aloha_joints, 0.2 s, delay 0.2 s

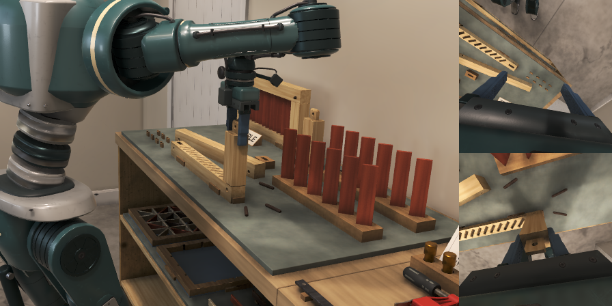R joints 108 59 -111 130 -86 80 92, 344 -216 163, -1 1 -100, -39 -92 0, 47. L joints 120 53 -101 107 -69 97 -126, 418 237 308, 0 0 -100, 0 100 0, 110. Torso joints 461. Base. Camera -611 -1037 484, 72 64 -27, 67 -74 4
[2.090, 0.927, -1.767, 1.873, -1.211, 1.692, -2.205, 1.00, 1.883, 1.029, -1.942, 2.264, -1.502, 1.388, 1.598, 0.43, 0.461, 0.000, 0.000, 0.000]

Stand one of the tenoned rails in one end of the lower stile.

[2.090, 0.927, -1.767, 1.872, -1.211, 1.692, -2.205, 1.00, 1.877, 1.029, -1.944, 2.265, -1.511, 1.384, 1.600, 0.53, 0.461, 0.000, 0.000, 0.000]
